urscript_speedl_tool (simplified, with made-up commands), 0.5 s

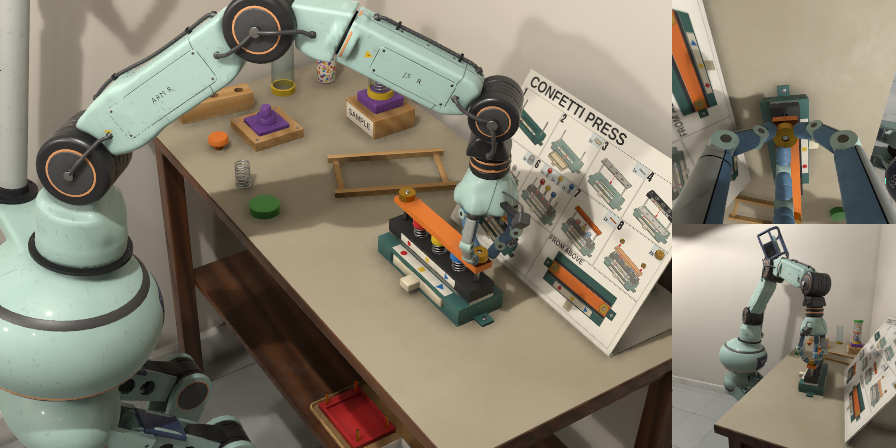R 223 989 1279, -1 100 1, -100 -1 6, 21, tips 0 -18 146, 17 11 146, -15 8 147. Camera 1895, 0 59 81, 100 0 0

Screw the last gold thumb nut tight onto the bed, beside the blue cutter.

speedl(in_tool([0.002, 0.002, 0.001, -0.01, 0.02, -1.49]), a=5)
rq_move(194)
set_thumb([0.000, -0.035, 0.008])
set_index([0.035, 0.019, 0.011])
set_middle([-0.039, 0.022, 0.013])
